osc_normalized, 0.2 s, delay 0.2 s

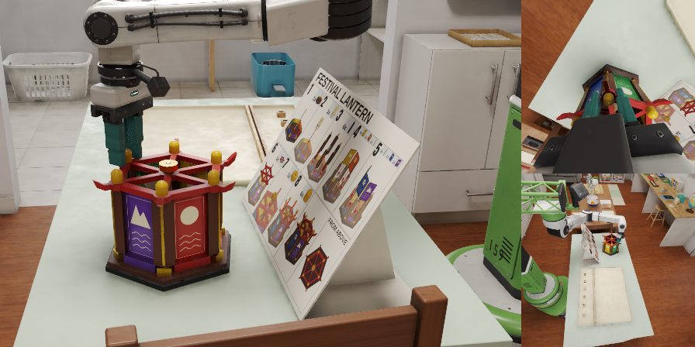R 834 222 165, 0 0 -100, -61 -79 0, 31. Base. Camera 773 1231 557, -15 -91 -39, -99 15 2

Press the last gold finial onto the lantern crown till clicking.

[-0.003, -0.003, 0.068, 0.000, 0.000, 0.000, 0.34, 0.000, 0.000, 0.000]
